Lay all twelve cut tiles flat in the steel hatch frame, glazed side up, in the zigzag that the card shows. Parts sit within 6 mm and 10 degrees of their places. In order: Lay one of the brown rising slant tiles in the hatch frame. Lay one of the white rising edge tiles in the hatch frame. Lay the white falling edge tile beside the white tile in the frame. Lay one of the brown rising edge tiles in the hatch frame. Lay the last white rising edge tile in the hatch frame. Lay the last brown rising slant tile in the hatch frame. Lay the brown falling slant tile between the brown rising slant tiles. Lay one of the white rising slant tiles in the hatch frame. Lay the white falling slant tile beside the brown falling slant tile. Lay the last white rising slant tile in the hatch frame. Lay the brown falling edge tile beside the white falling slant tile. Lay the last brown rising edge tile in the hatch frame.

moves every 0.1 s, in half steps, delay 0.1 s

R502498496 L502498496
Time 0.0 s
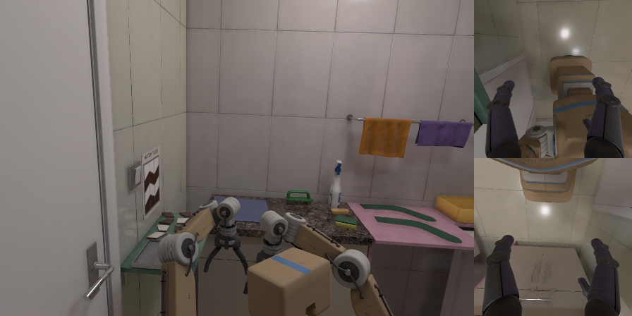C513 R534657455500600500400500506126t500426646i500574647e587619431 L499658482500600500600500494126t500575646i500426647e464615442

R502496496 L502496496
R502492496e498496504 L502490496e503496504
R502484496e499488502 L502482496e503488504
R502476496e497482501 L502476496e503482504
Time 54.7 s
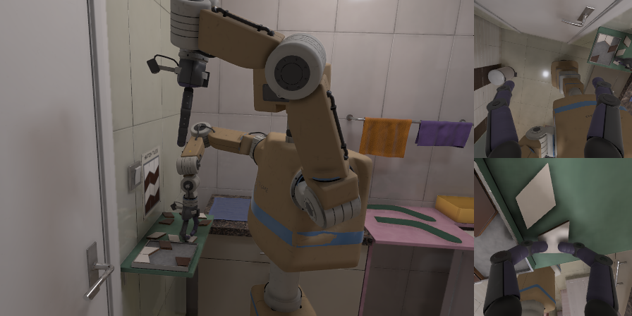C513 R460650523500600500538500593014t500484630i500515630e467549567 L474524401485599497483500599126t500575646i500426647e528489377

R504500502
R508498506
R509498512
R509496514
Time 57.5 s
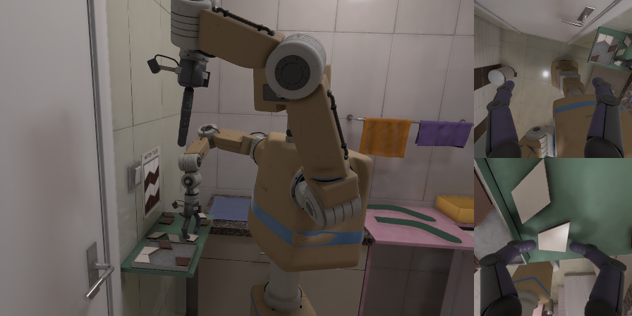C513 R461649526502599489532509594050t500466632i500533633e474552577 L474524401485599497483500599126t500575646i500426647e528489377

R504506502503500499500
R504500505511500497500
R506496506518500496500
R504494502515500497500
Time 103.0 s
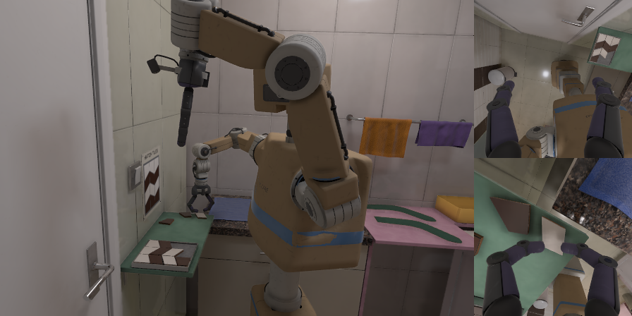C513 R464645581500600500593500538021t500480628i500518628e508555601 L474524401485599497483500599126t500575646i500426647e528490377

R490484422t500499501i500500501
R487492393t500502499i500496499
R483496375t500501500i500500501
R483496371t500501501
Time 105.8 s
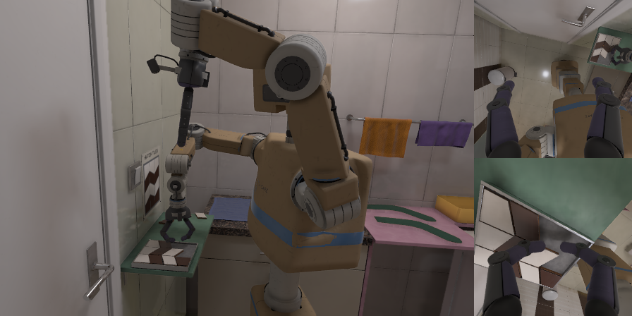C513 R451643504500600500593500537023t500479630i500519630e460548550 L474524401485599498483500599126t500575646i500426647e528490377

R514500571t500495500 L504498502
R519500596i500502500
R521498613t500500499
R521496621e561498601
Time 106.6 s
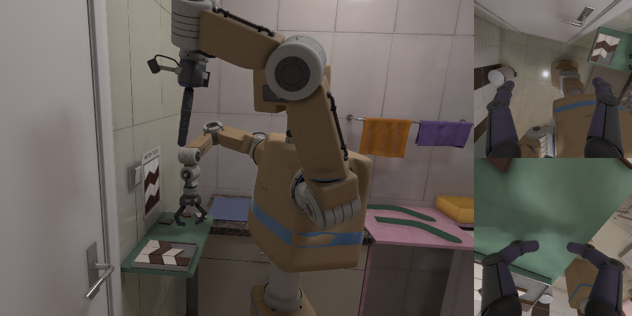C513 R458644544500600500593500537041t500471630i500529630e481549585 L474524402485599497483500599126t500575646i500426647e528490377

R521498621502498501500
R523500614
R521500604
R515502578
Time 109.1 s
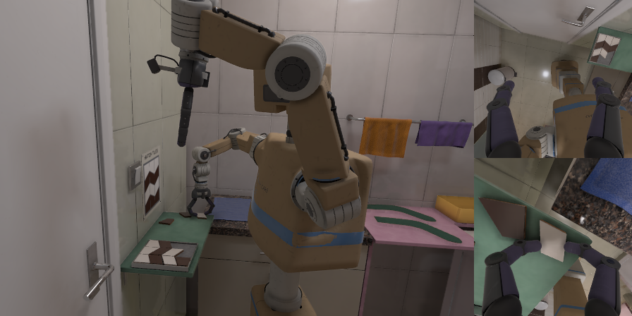C513 R464651581500600500593500538033t500474630i500524630e507557601 L474524401485599497483500599126t500575646i500426647e528490377

Ri500496499
R503496499t500504499i500495499
R503490499
R503480499
R504470497t500504499i500493498
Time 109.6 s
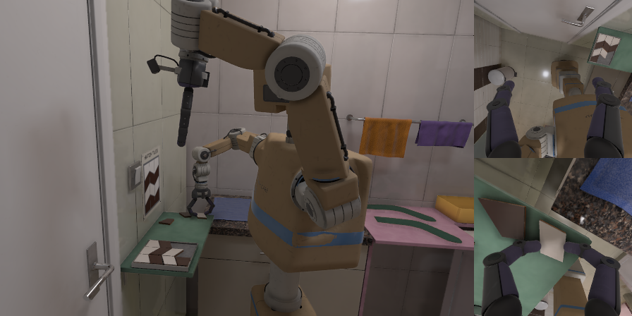C513 R464650582500600500593500537033t500474630i500524631e508557601 L474524402485599497483500599126t500575646i500426647e528490377

R502464492
R499464477
R495474454
R490484422
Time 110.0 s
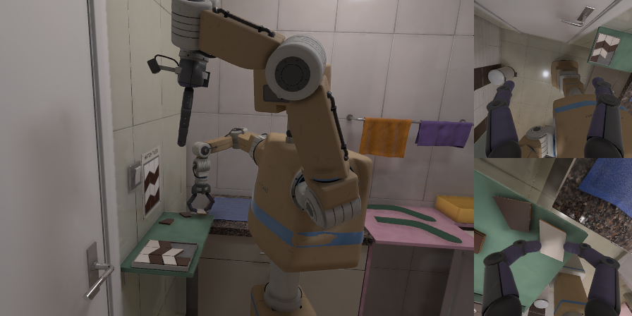C513 R464644580500600500593500537032t500474630i500523631e508556601 L474524401485599497483500599126t500575646i500426647e528490377

R484492394
R483496375
R483496366e395474430
R483496366
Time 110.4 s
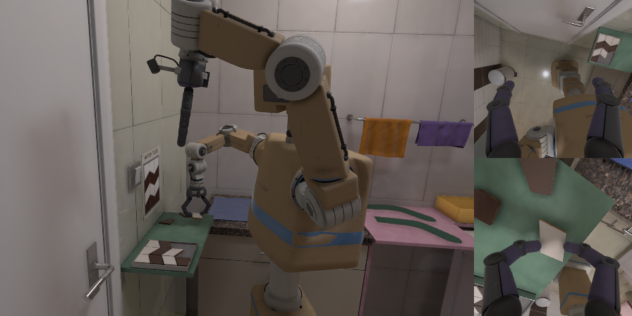C513 R460643560500600501593500538032t500474630i500523631e493552595 L474524401485599497483500599126t500575646i500426647e528490377

R482496365
R482498365
R482498368
R485496376e439496394
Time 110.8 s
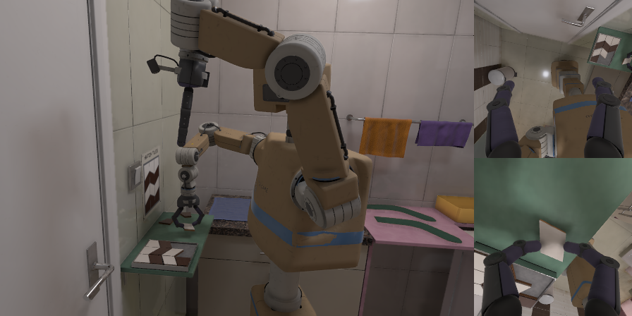C513 R455643531500600501593500538032t500474630i500523631e472549575 L474524401485599497483500599126t500575646i500426647e528490377

R486496383e451496397
R490498413e469500418
R494498444
R497498471
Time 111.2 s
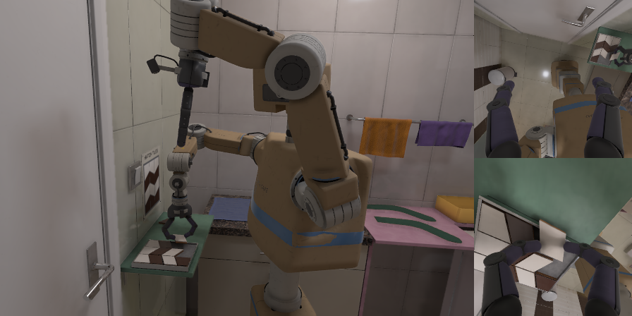C513 R452643508500600501593500537032t500474630i500523631e461549554 L474524401485599497483500599126t500575646i500426647e528489377

hold
R502498501
hold
hold
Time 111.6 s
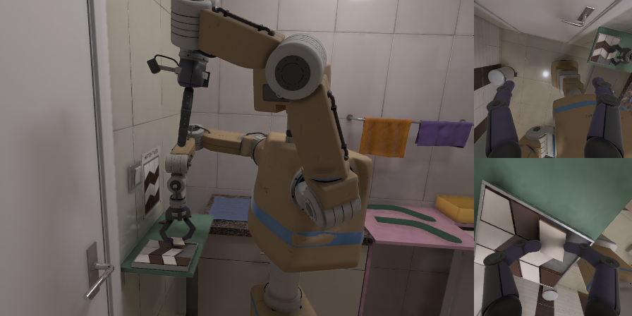C513 R451643504500600500593500537032t500474630i500523631e460549550 L474524401485599497483500599126t500575646i500426647e528489377

hold
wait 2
R504498502
hold
R504498502
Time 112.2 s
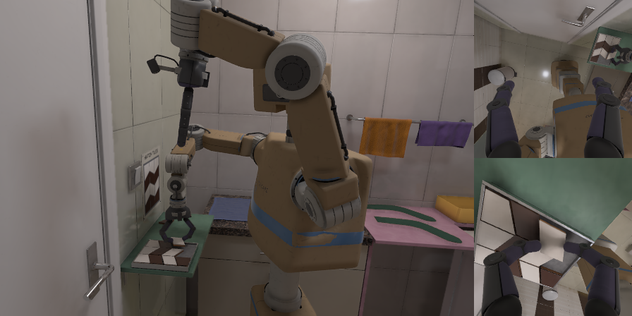C513 R451643504500600500593500537032t500474630i500523631e460549550 L474524401485599498483500599126t500575646i500426647e528489377

hold
hold
R503502499500498500500
R501508498
R501510498
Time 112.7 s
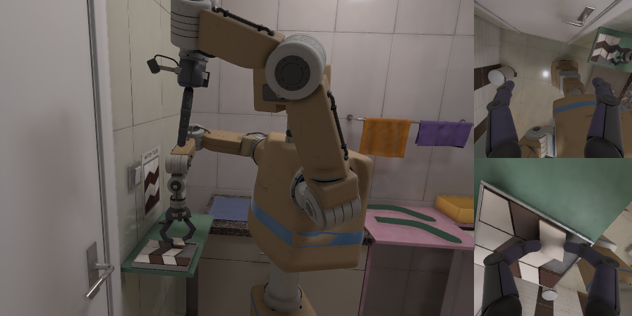C513 R451644504500600500592500538032t500474630i500523631e460550550 L474524401485599497483500599126t500575646i500426647e528489377

R502508501
R499506502
R497506501i500495498
Rt500501499i500498499
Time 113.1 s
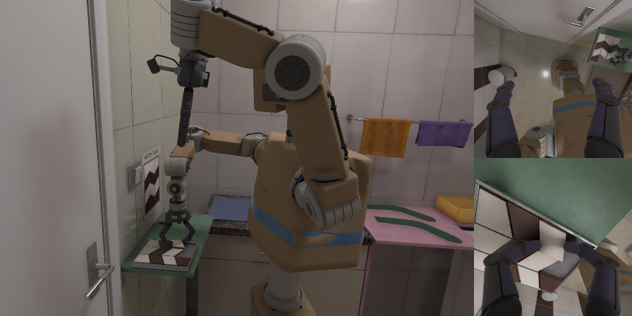C513 R451646504500600500592500538032t500474630i500523631e460551550 L474524401485599497483500599126t500575646i500426647e528489377

R503500499t500499500i500501500
Rt500496500i500503500
Rt500496500i500505500
Rt500498500
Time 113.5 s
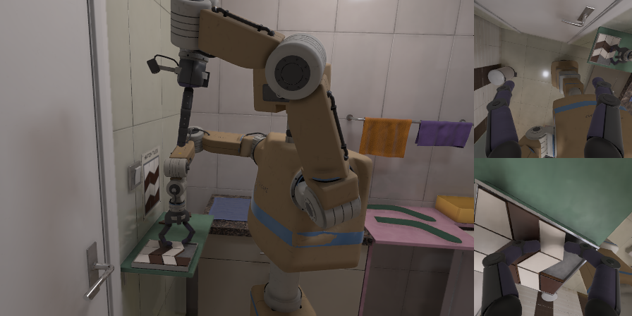C513 R451647504500600500592500538038t500471630i500526631e460551550 L474524401485599497483500599126t500575646i500426647e528489377

hold
hold
R502492501
R502488501t500496500i500505500
R499486506500506500500t500495502i500505502
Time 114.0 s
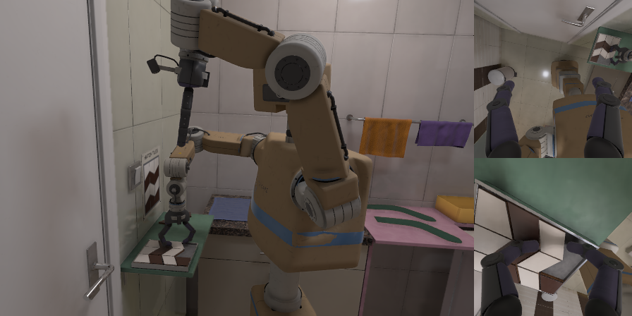C513 R451646504500600500592500538041t500471630i500528631e460551550 L474524401485599497483500599126t500575646i500426647e528489377

R496484516498516499500
R488488539498540499500i500502501
R480494562498564499500
R469498588497590501500
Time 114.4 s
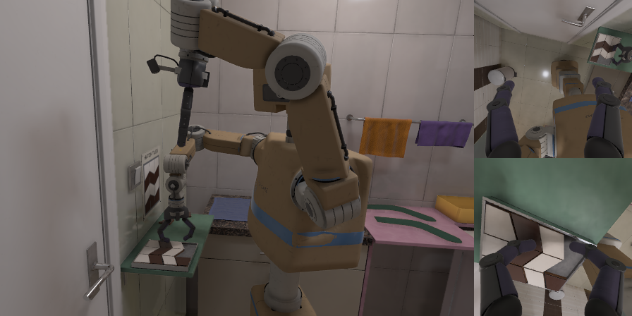C513 R449644508500600499597500525050t500466632i500533633e461550554 L474524401485599498483500599126t500575646i500426647e528489377

R463498603497608501500
R459498610499616502500e536506567
R459498610499616502500e536504560
R460496608499614502500e533506548
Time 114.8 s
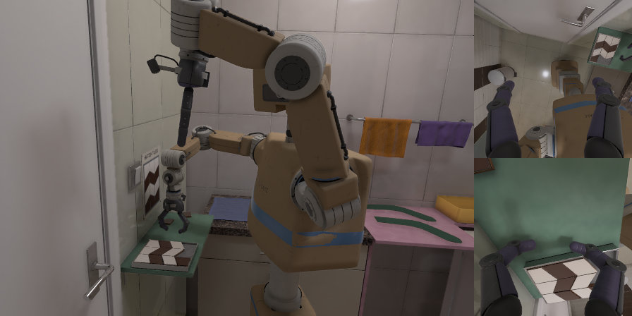C513 R441644529499600498588500452051t500466632i500533633e469552570 L474524401485599497483500599126t500575646i500426647e528490377

R460496608498616504500
R463498603500610504500
R466500593501600503500
R476504571502578501500
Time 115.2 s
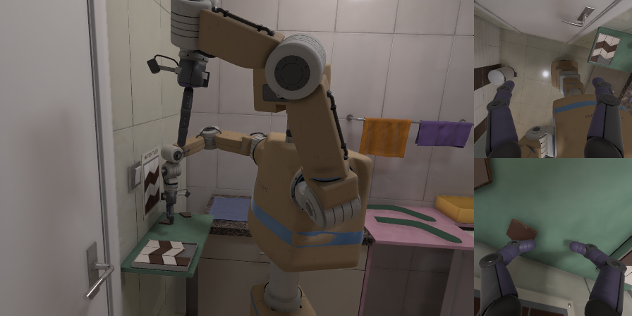C513 R431644554495600499514499401051t500466632i500533633e477554581 L474524402485599497483500599126t500575646i500426647e528490377

R485506544502550501500
R494504520503524504500
R499502506501510503500
hold
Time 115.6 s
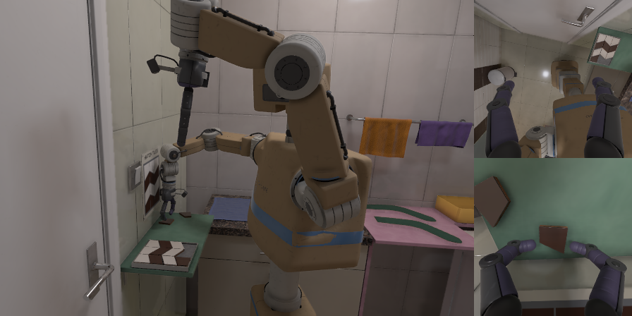C513 R428646563495600501482500402051t500466632i500533633e477556582 L474524401485599497483500599126t500575646i500426647e528490377

hold
hold
hold
R502496496
R503496495
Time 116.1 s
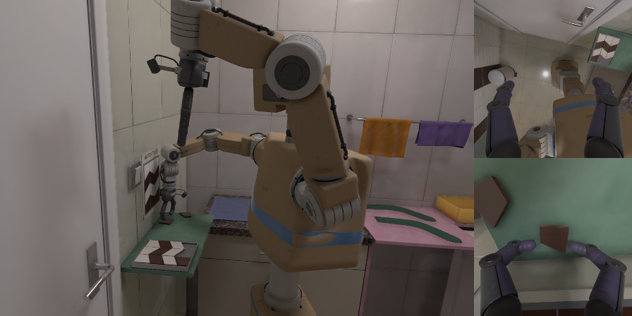C513 R428646563495600501481500402051t500466632i500533633e477556582 L474524401485599497483500599126t500575646i500426647e528490377

hold
hold
R504496497
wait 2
R504504497
R505514498503500499500
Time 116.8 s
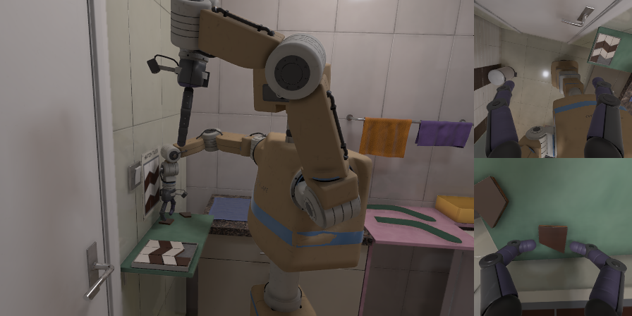C513 R428646563495600501481500402051t500466632i500533633e477556582 L474524401485599497483500599126t500575646i500426647e528490377

R505518498
R503514499t500506498i500494498
R503510499i500490498
R503504499t500504498i500496498
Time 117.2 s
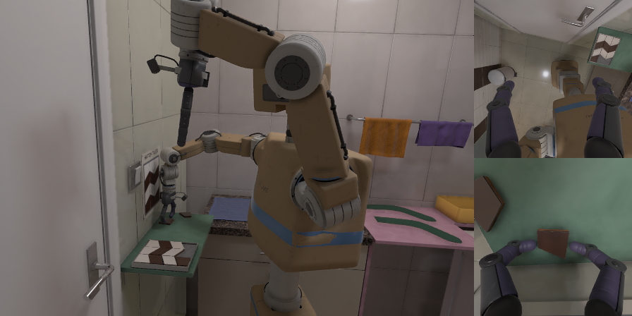C513 R428650563495600502481501402048t500467632i500532632e476558581 L474524401485599497483500599126t500575646i500426647e528490377

Rt500497501i500499499
Rt500499500i500496498
Rt500501500i500494498
Ri500495499
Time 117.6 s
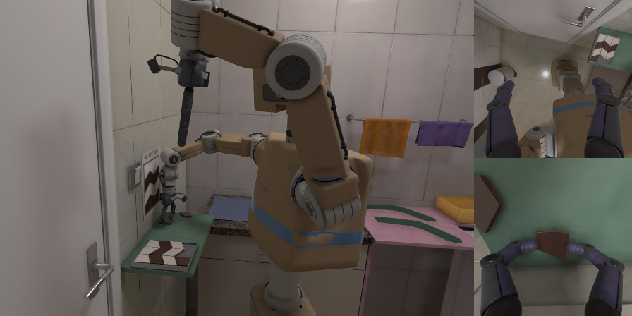C513 R428651563495600502481501402043t500468631i500528630e476558581 L474524401485599497483500599126t500575646i500426647e528490377

R504496497t500503499
R504488497
R504480497
R504470497t500503499i500495499
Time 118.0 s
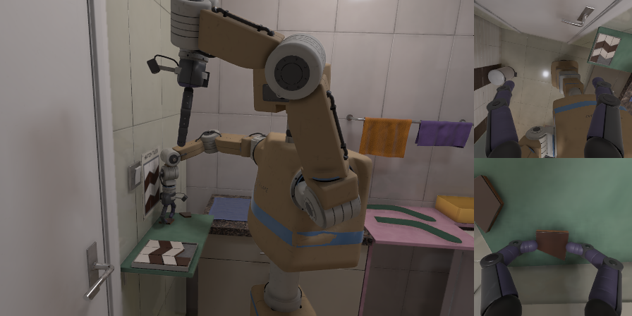C513 R428650563495600502481501402042t500469631i500527630e476558581 L474524401485599497483500599126t500575646i500426647e528490377

R506464494
R511464479500498500500
R521472457t500504498e495482497
R535484426500496500500e488480484
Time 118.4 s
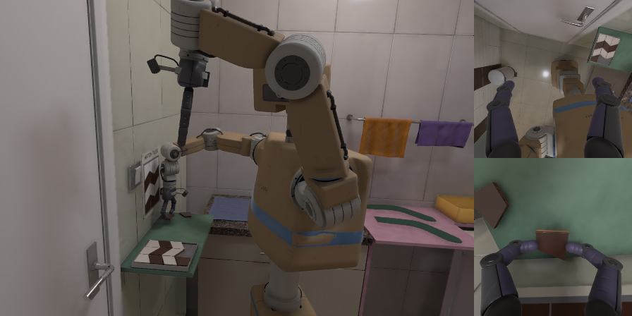C513 R429644560495600502482501402042t500469631i500527631e477555582 L474524401485599497483500599126t500575646i500426647e528490377

R547492400498496499500e479484475
R556496387498496499500e472494467
R558496379498494499500e464492453
R559498377498494499500e456488433
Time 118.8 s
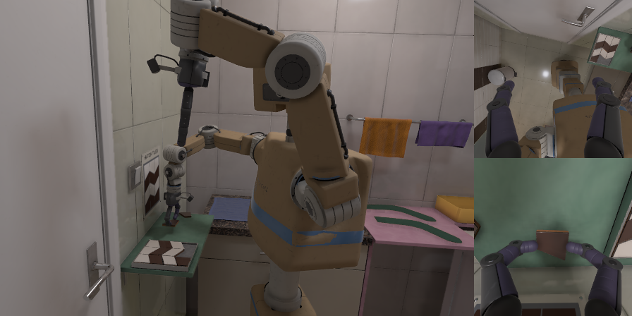C513 R440642536494600501485500401042t500469630i500527631e472552575 L474524401485599497483500599126t500575646i500426647e528489377

R561498374498494499500e453492423
R562498377498494499500e454488407
R560496376e458486393
R557496385498496499500e467494389
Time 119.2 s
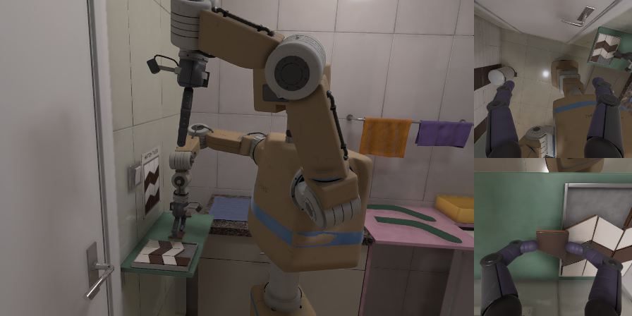C513 R451643513494600501489500401042t500469630i500527631e464549561 L474524401485599497483500599126t500575646i500426647e528490377

R552498394498496499500
R541498420498496499500
R528500447
R513500475i500494498
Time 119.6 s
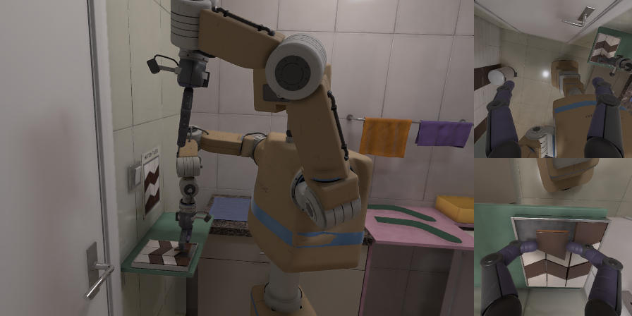C513 R460643492494600500492500400042t500469630i500527631e458549540 L474524401485599498483500599126t500575646i500426647e528489377

hold
R502498501
hold
hold
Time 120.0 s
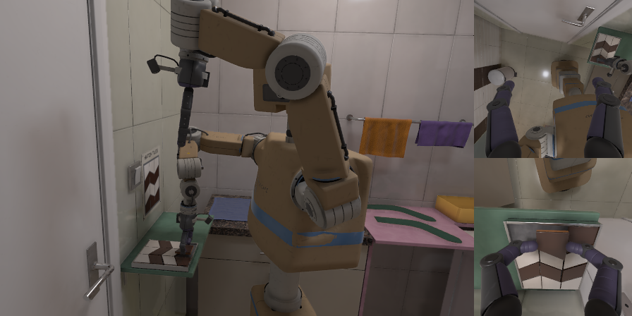C513 R461643490495600500492499400042t500469630i500527631e458550537 L474524401485599498483500599126t500575646i500426647e528489377

hold
hold
hold
R502498505
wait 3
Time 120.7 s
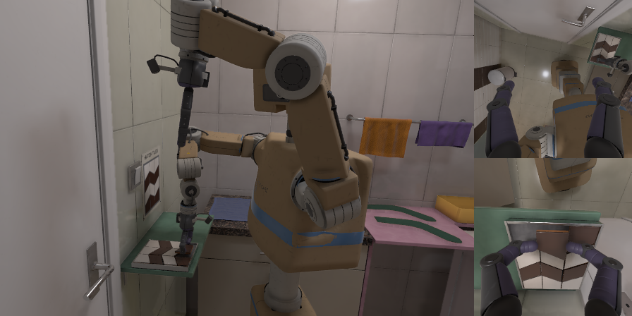C513 R461643491495600500492499400042t500469630i500527631e458550537 L474524401485599498483500599126t500575646i500426647e528489377

R503502499
R504506497
R503508499502500501500
R503508499
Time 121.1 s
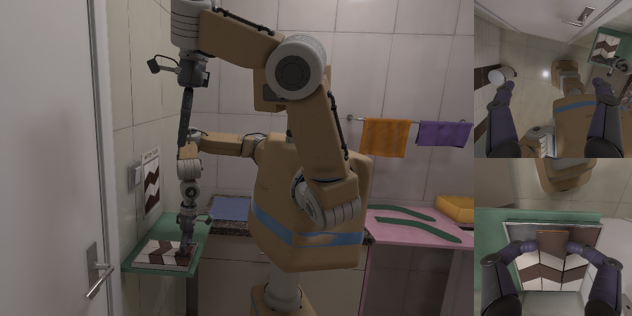C513 R461644490495600500492500400042t500469630i500527631e458550537 L474524401485599498483500599126t500575646i500426647e528489377

R501506498
R501504498t500502499i500495498
R501502498t500501500i500498500
R503500499t500499500i500501500
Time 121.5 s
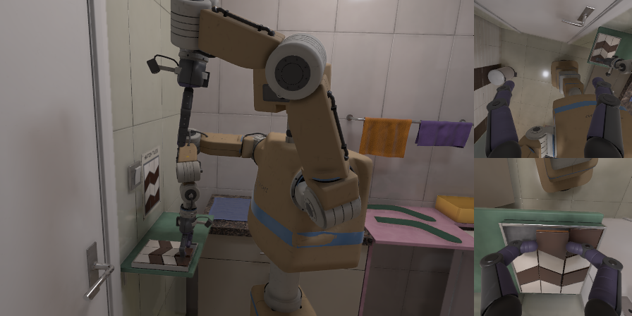C513 R461646490495600501492500400042t500469630i500527631e458552536 L474524401485599498483500599126t500575646i500426647e528489377

Rt500497500i500504500
R502498501t500496501
Rt500499500i500504500
hold
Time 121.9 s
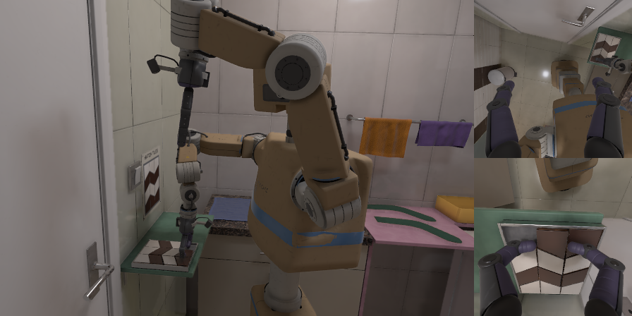C513 R461646490494600501492500400048t500466631i500530631e458552536 L474524401485599498483500599126t500575646i500426647e528489377

hold
R502494501t500501500
R504490502t500499502i500502502
R502486508500498500500
R499486518i500501501
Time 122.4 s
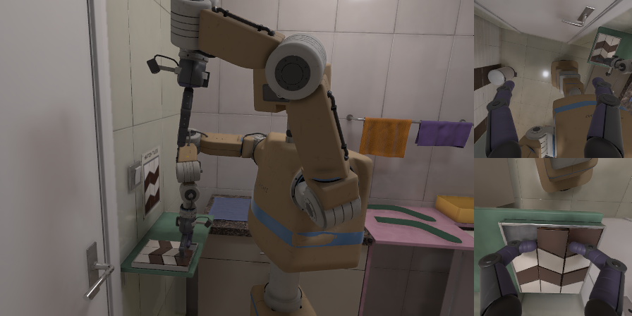C513 R461646490494600501492500400049t500467631i500532632e458552536 L474524401485599498483500599126t500575646i500426647e528489377

R495490543501496498500
R491496572499492497500
R485498599499490497500e520490602
R482498618500490500500
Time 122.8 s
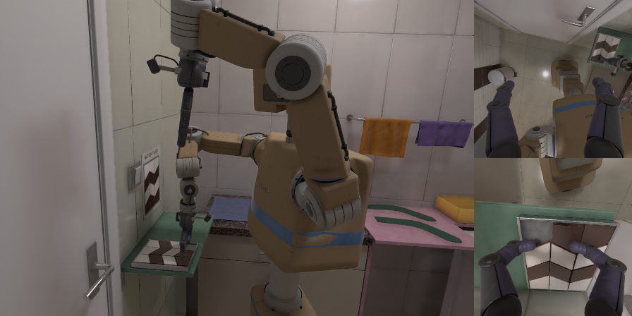C513 R460644499496600500495500400051t500466632i500534633e459550545 L474524401485599498483500599126t500575646i500426647e528489377

R483498625501488498500
R483498625501488498500
R482496622501488498500
R481496624501488498500
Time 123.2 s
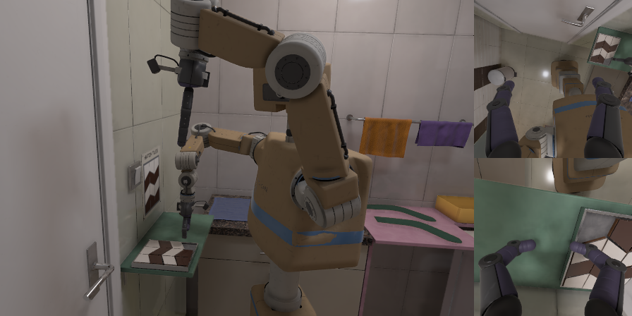C513 R455644528497600499505500400051t500466632i500534633e472550576 L474524401485599498483500599126t500575646i500426647e528489377

R481498624501488498500
R483498625501486498500e562502558
R483496625503486499500e555500545
R482496622503488499500e546504536
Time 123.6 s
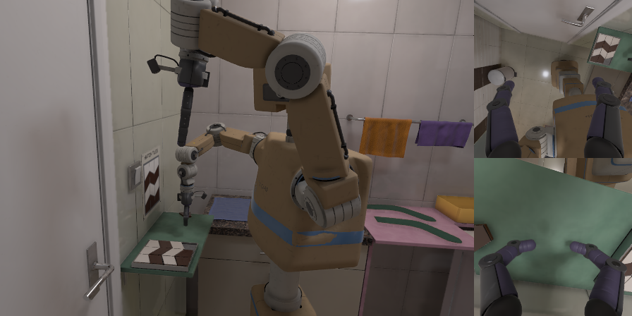C513 R451644551499600499513499401051t500466632i500534633e484550588 L474524402485599497483500599126t500575646i500426647e528489377

R483498616503488499500e532506522
R485500603503488499500
R488504577503492499500
R491506550503494499500
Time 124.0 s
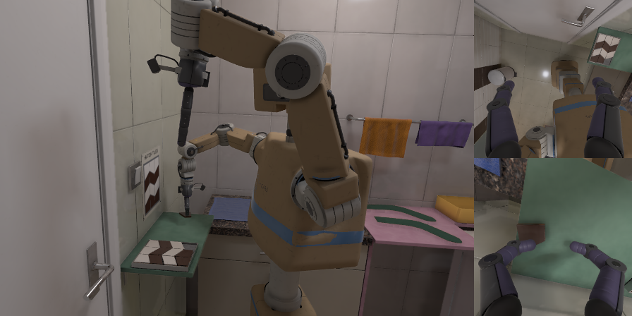C513 R448644576500600499521499402051t500466632i500534633e493551594 L474524402485599497483500599126t500575646i500426647e528489377

R497504523
R502500505
R503498499
hold
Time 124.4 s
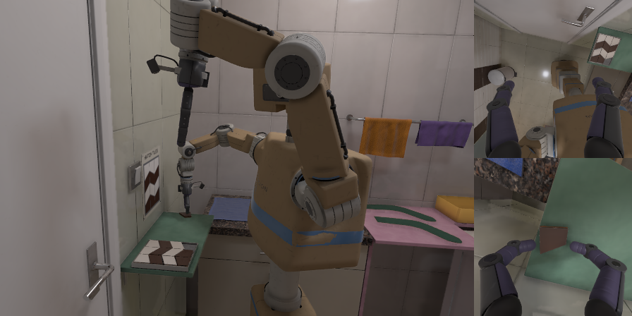C513 R446646584501600500524499403051t500466632i500534633e493552594 L474524401485599497483500599126t500575646i500426647e528489377

hold
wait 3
R503496495
hold
hold
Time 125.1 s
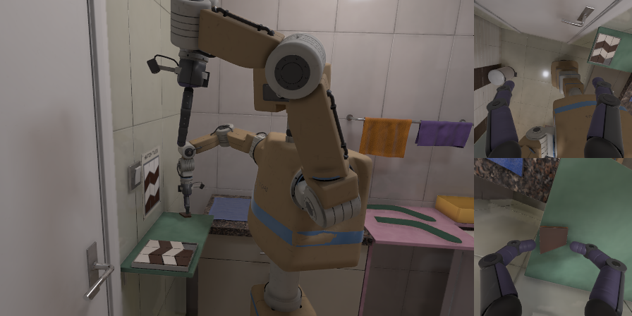C513 R446646583501600500524500403051t500466632i500534633e493552594 L474524401485599497483500599126t500575646i500426647e528489377

hold
R503504499
R503514499501502503500
R503518499
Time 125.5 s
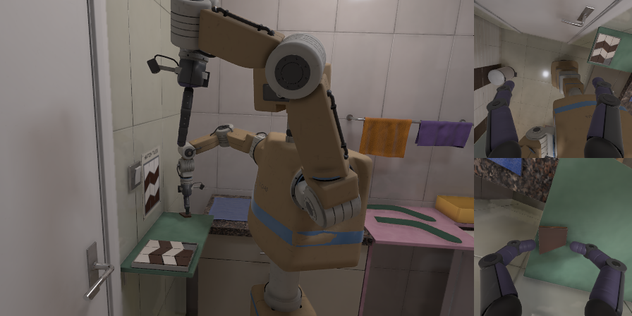C513 R446647583501600500524500403051t500466632i500534633e493552594 L474524401485599497483500599126t500575646i500426647e528489377

R503516499t500506498i500494498
R502510496i500490498
Rt500504498i500496498
Rt500497501
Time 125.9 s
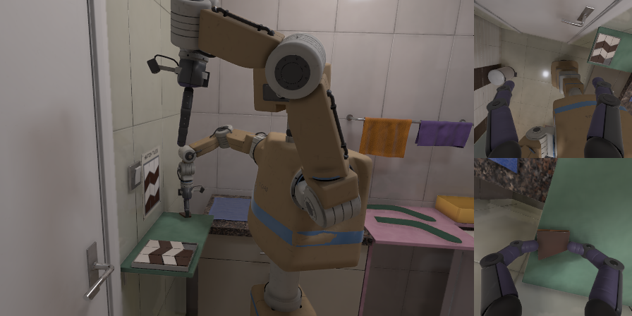C513 R446651583500600500523500403042t500470631i500529631e492554594 L474524401485599497483500599126t500575646i500426647e528489377

R503498499t500499501i500496498
Rt500501500i500494498
hold
Rt500503499
R504490497
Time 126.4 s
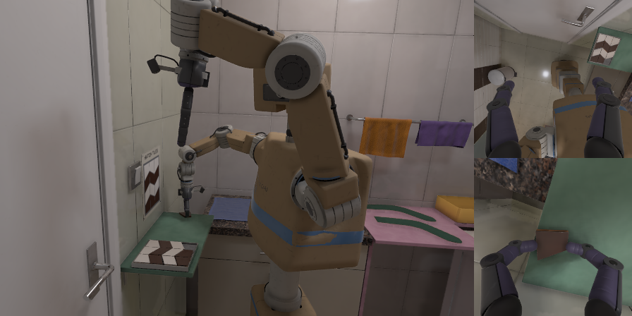C513 R446651583500600500523500403042t500468631i500527630e492554594 L474524401485599497483500599126t500575646i500426647e528489377

R504480497
R504468497t500503499i500495499
R504462493
R506466476500502500500
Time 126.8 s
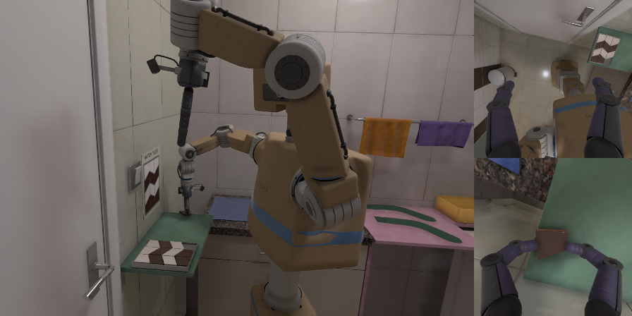C513 R446648583499600500523500403042t500468631i500527630e493553595 L474524401485599497483500599126t500575646i500426647e528489377

R511474454500506500500t500504498i500494498
R518484419500510500500
R525492391499512497500
R528496372499512497500
